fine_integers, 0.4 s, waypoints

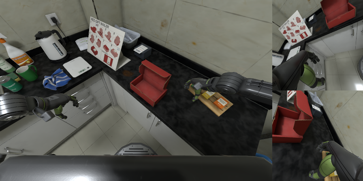R 419 -312 918, -7 1 -100, 99 12 -7, 75, tips 15 3 125, 24 93 126, 6 92 126, -10 40 66, -21 39 59. L 306 333 929, -8 4 -100, -94 33 8, 57, tips 15 -11 124, 24 -83 125, 6 -83 125, -10 -40 66, -21 -39 60. Base. Head 0 55. Camera 93 0 1413, 57 0 -82, 0 -100 0
41943,-31161,91836,-20498,-23035,572,7461,1494,295,12479,2386,9277,12577,615,9237,12559,-999,3979,6562,-2134,3880,5892,30565,33318,92944,17905,-25284,-1125,5712,1505,-1050,12432,2352,-8258,12546,643,-8267,12496,-1016,-4020,6620,-2102,-3900,5960,0,0,0,23,9602

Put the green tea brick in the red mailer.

51113,-42740,90391,-16549,-26461,45,7841,1501,22,12473,2387,9322,12557,615,9399,12557,-1004,4037,6644,-2155,3885,5965,30617,33332,92930,17904,-25279,-1129,5753,1506,-1007,12432,2349,-8274,12547,640,-8283,12499,-1021,-4032,6622,-2073,-3888,5959,5,-20,2,30,9600
